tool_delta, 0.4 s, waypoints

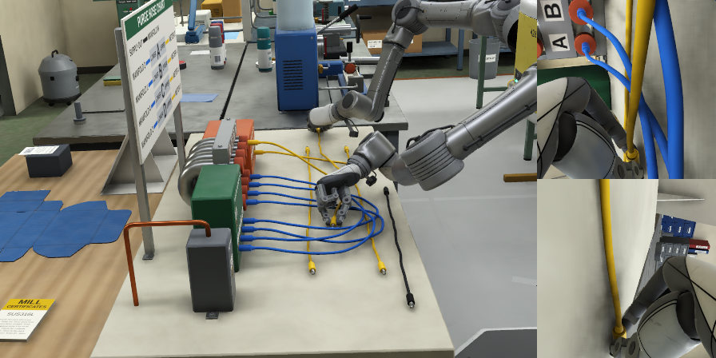R 133 710 2215, -3 58 82, -100 -4 0, 1, tips 16 36 134, 17 60 135, 7 47 73, -11 44 64. L 117 709 1484, -10 58 -81, 99 4 -10, 3, tips 16 -33 134, 18 -57 135, 7 -48 68, -11 -46 60. Base. Camera 724, -2 37 93, 100 5 0

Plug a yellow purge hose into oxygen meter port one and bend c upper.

R475501483500500500499t502517494i503487496m500501495r500501497 L476499483501500501497t501485495i502514494m500499499r500501501 B500500500
